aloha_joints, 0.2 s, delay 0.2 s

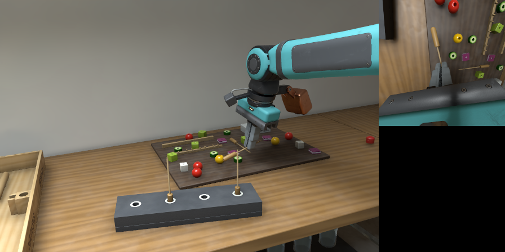R joints -26 0 100 4 67 85, 636 293 82, 17 15 -97, 85 47 22, 3. Base. Camera -182 475 419, 95 -3 -32, -4 -100 -5
[-0.450, 0.003, 1.745, 0.068, 1.174, 1.488, 0.03, 0.000, 0.000, 0.000]

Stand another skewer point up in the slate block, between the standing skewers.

[-0.598, -0.090, 1.828, -0.218, 1.015, 1.530, 0.06, 0.000, 0.000, 0.000]
